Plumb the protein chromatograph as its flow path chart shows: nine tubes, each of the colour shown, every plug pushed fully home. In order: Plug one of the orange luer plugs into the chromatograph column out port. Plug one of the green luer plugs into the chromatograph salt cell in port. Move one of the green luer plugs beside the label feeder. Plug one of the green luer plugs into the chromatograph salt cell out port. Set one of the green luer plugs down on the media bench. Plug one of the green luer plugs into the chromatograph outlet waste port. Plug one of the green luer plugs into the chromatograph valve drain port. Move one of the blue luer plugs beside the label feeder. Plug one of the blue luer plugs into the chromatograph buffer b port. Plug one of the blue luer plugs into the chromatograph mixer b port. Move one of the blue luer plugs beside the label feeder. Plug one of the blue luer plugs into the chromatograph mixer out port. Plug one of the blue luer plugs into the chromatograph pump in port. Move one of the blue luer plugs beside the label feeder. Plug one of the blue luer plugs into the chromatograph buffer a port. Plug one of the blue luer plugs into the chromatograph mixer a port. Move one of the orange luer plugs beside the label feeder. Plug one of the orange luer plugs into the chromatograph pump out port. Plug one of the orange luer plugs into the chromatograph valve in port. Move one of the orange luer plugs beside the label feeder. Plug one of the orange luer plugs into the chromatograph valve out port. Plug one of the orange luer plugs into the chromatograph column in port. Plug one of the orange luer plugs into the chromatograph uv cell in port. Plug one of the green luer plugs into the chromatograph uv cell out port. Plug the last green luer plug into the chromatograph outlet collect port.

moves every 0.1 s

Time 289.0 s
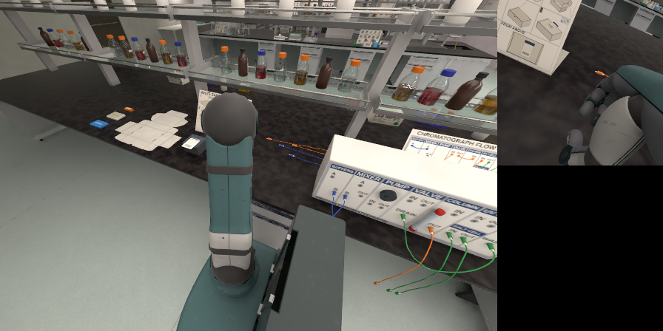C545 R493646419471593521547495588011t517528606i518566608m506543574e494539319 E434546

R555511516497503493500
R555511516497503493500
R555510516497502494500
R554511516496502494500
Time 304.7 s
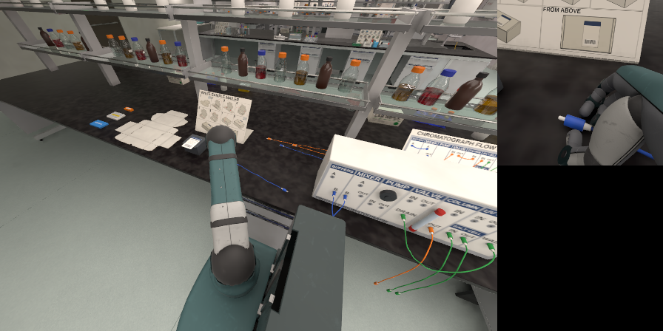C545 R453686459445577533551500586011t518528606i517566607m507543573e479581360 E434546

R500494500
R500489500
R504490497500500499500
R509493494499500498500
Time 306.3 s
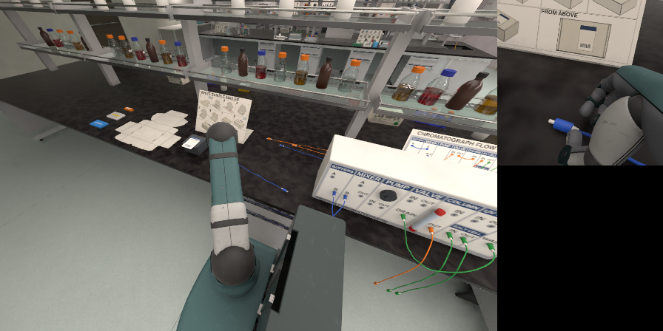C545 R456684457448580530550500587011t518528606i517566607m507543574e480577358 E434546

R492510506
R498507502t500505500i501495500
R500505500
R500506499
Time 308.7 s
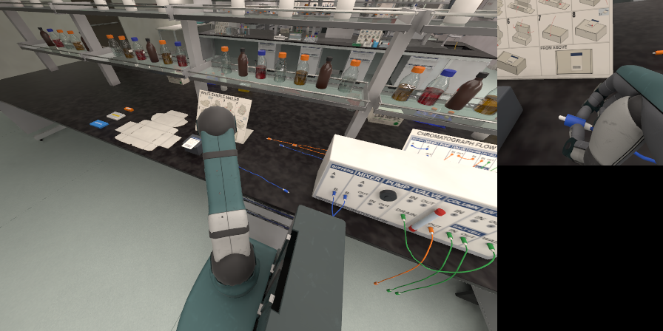C545 R454660439438567541558504581000t518535606i518557608m507544564e481555342 E434546

R495464459503505512500t502517490i504484489m500501499
R497463460503505512500
R499461462503505512500
R501458465503505513500
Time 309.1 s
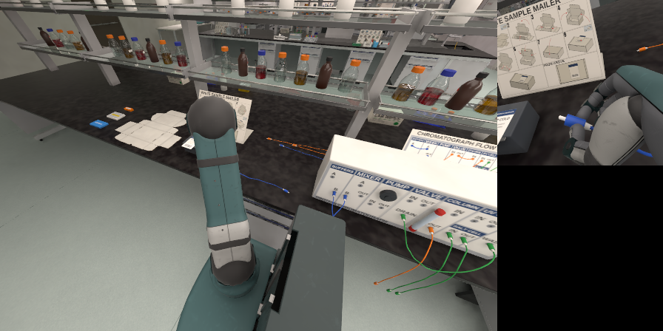C545 R454643422431553549563511577000t518535606i518557608m507545563e483542325 E434546

R504456469502506514500
R508453475502507514500
R511451480503507514500
R514451487503508513500
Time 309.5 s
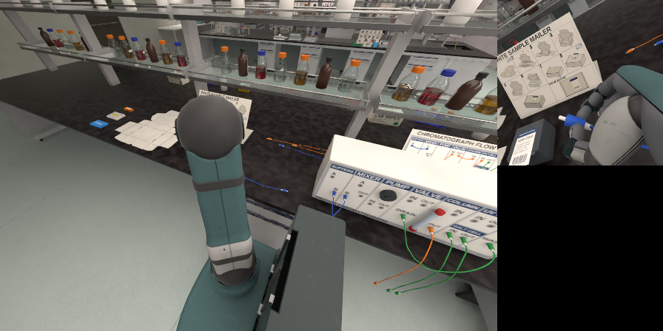C545 R457623411427536558567521571001t518535606i518557608m507545563e488534304 E434546

R517451493502508513500
R520451498502509513500
R521451501503509512500
R521451502503509512500
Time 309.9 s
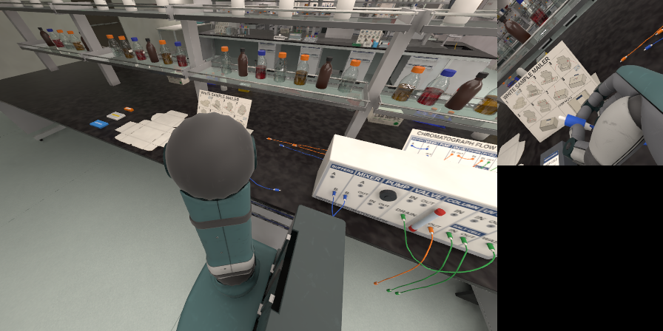C545 R466602410430521568571531563001t518535606i518557608m507545563e492531286 E434546

R517451502502508512500
R505450500502505512500
R491451498502501512500
R475459495501497510500
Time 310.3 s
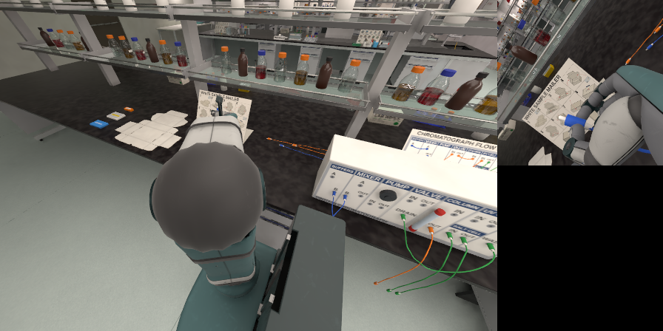C545 R468580410432506573568543559001t517535606i518557608m507545563e493532274 E434546

R463467492500493508500
R454473491499491506500t501516491i503485490
R451477490499490505500t502516490
R450479490499490505500t502517490i504483489
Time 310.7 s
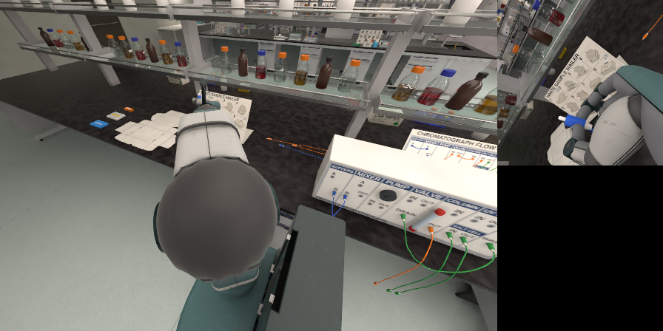C545 R450567406424500565557550566001t517535606i519557608m507545563e496532270 E434546

R449480490499490505500
R450481490499490504500
R453482490498491504500
R461485491498492503500
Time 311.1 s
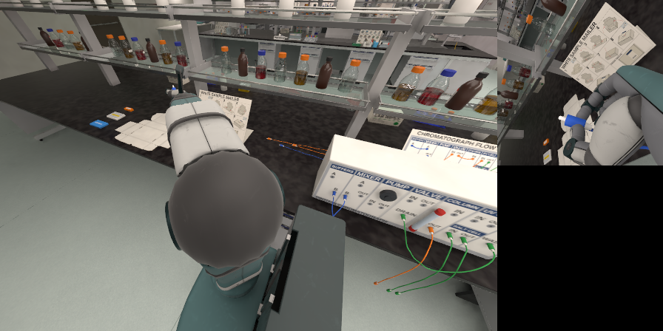C545 R431559402416496555544555571000t517535606i518557608m507545563e497532272 E434546

R470489493499494502500
R482494496
Rt502514492i503487491
Rt501510495i502490494m500501499
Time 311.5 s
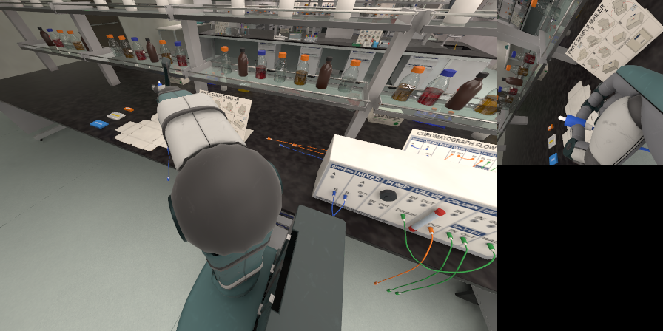C545 R423556400414495550539556573000t517535606i518557608m507545563e497532274 E434546

Rt501507496i502492496
hold
R499500500500500500500
hold
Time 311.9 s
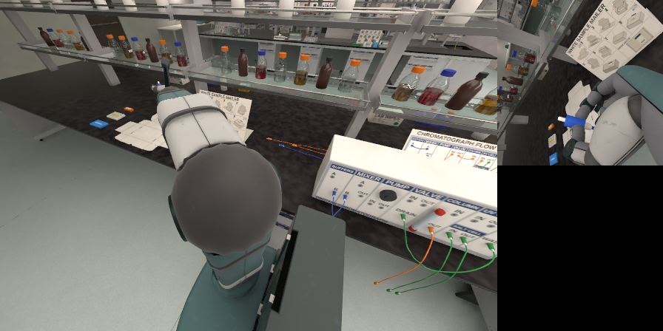C545 R422556400414495550539556573001t517535606i520557608m507546562e497532274 E434546

R499500501
hold
hold
hold
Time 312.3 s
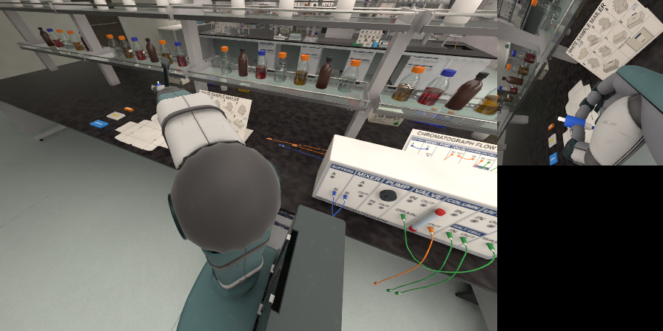C545 R422556400414495550539556573001t517535606i520557608m507546562e497532275 E434546

hold
hold
hold
hold
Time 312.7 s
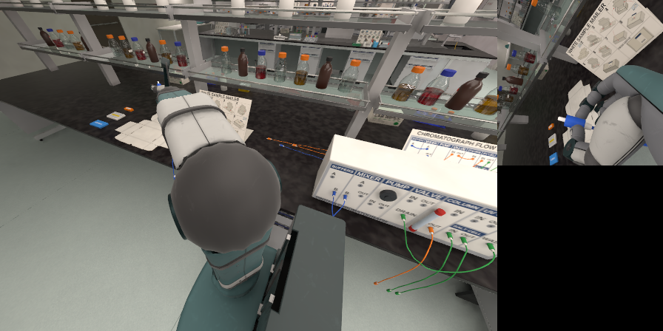C545 R422556400414495550539556573001t517535606i520557608m507546562e497532275 E434546

hold
hold
hold
hold
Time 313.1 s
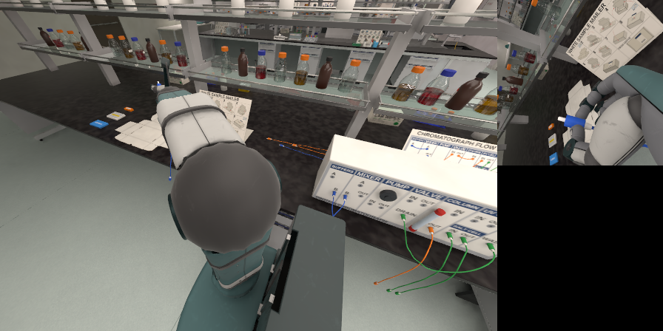C545 R422556400414495550539556573001t517535606i520557608m507546562e497532275 E434546

hold
hold
hold
B498500500
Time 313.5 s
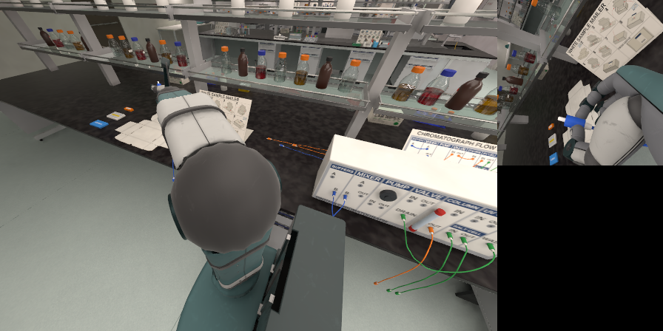C545 R422556400414495550539556573001t517535606i520557608m507546562e497532275 E434546

B490500500
B478500500
B466500500
B456500501
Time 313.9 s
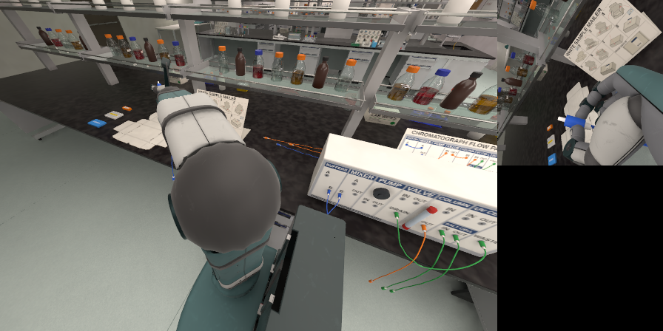C545 R422556400414495550539556573001t517535606i520557608m507546562e497532275 E434546

B447500501
B440500501
B436500501
B434500501
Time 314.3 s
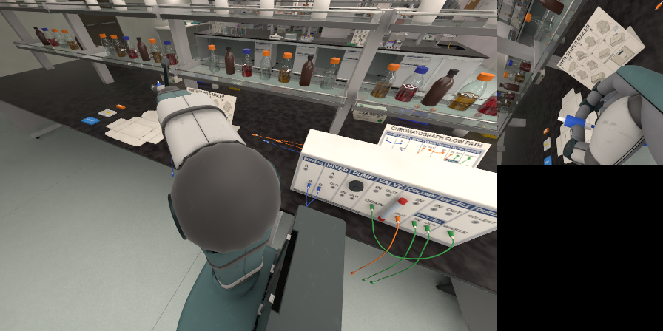C545 R422556400414495550539556573001t517535606i520557608m507546562e497532275 E434546

B434500500
B437500500
B443500501
B451500501
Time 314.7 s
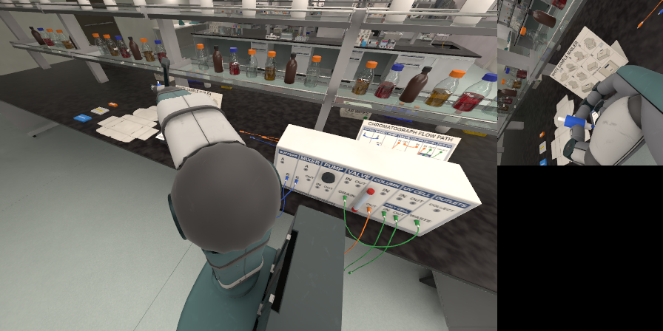C545 R422555400414495550539556573001t517535606i520557608m507546562e499532274 E434546

B460500500
B471500500
B483500500
B492500500
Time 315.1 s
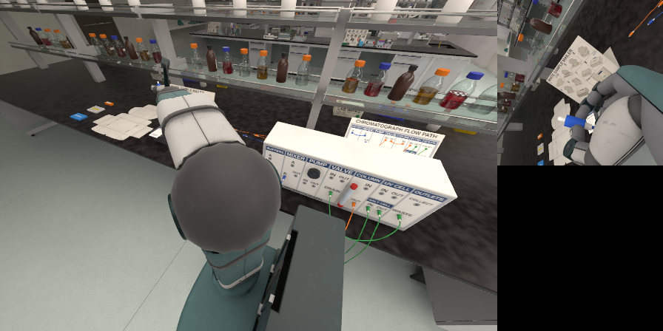C545 R422555400414494550539556573001t517535606i520557608m507546562e497532275 E434546

Rt502508496m500499501 B491500500
B481500499
B468500499
B457500499
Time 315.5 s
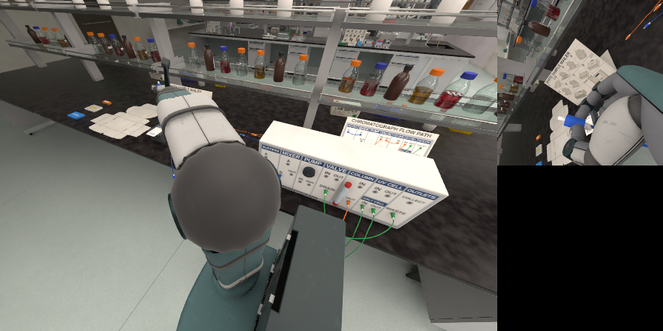C545 R422556400414495550539556573001t517535606i520557608m507545563e497532274 E434546

B448500499
B441500498
B437500498
B434500498
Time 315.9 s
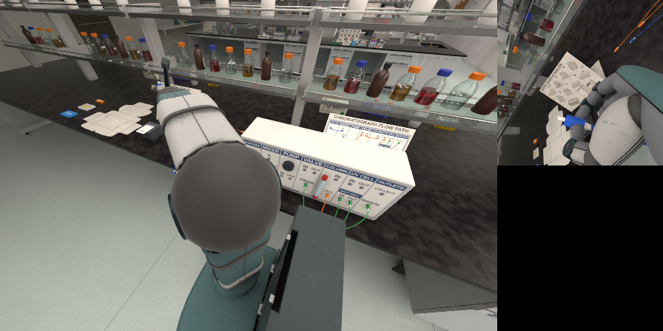C545 R422556400414495550539556573001t517535606i520557608m507545563e497532275 E434546

B434500498
B437500498
B442500498
B448500498
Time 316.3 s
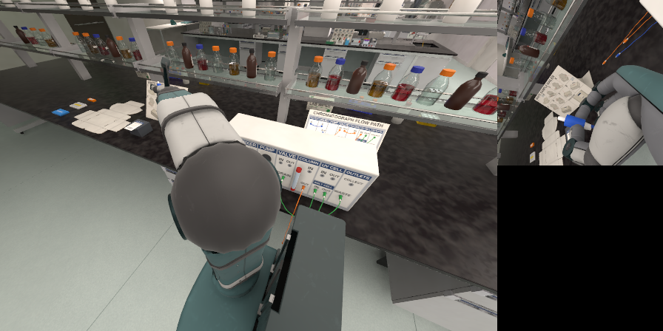C545 R422555400414495550539556573001t517535606i520557608m507545563e496532275 E434546

B457500499
B468500499
B479500499
hold
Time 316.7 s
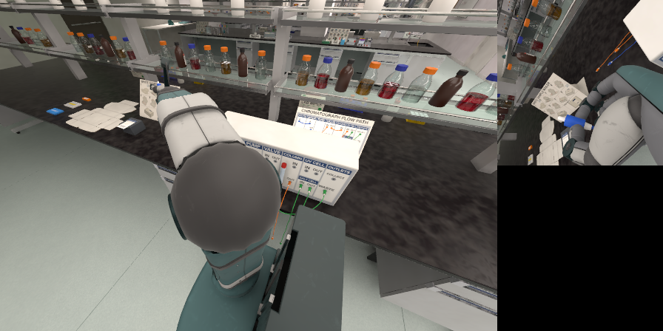C545 R422555400414495550539556573001t517535606i520557608m507545563e496532275 E434546

hold
hold
hold
hold
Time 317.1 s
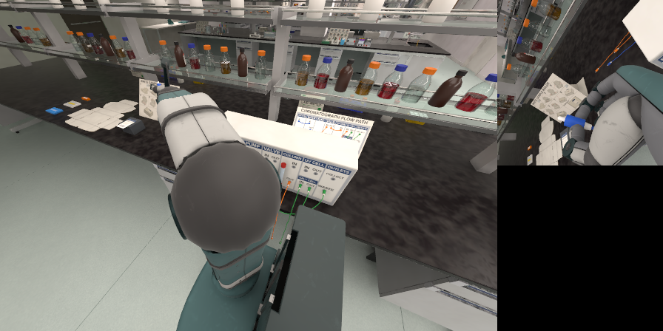C545 R422556400414495550539556573001t517535606i520557608m507545563e497532275 E434546

hold
hold
hold
hold
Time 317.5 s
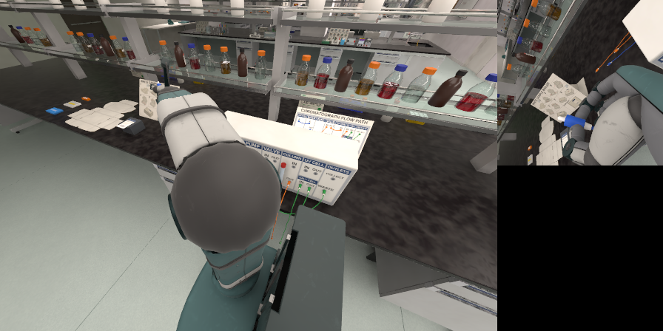C545 R422556400414495550539556573001t517535606i520557608m507545563e497532275 E434546

hold
hold
hold
hold
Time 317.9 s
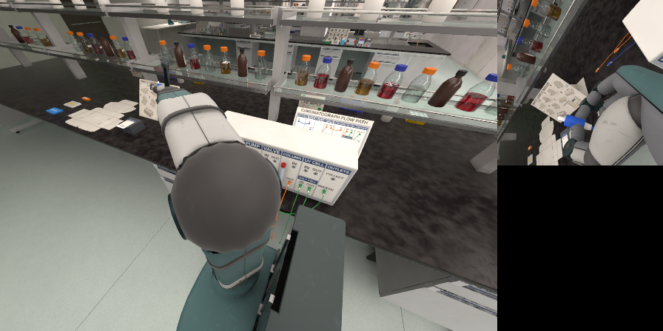C545 R422556400414495550539556573001t517535606i520557608m507545563e497532275 E434546

hold
hold
hold
hold
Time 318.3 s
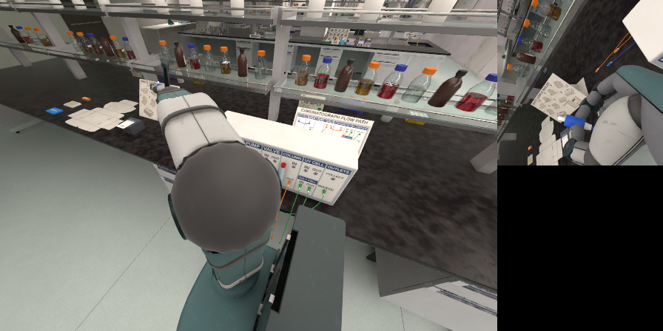C545 R422556400414495550539556573001t517535606i520557608m507545563e497532275 E434546

hold
hold
hold
hold
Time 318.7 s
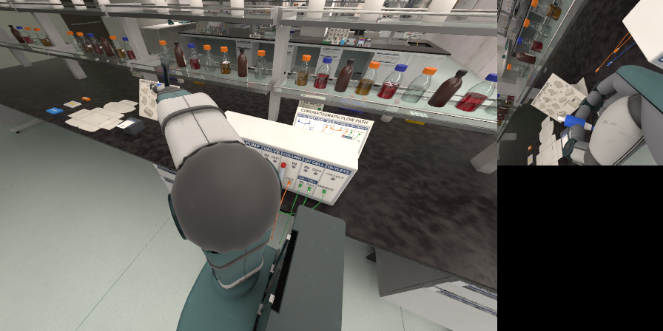C545 R422556400414495550539556573001t517535606i520557608m507545563e497532275 E434546

hold
hold
R506502499496501500500
R512504499492503500500
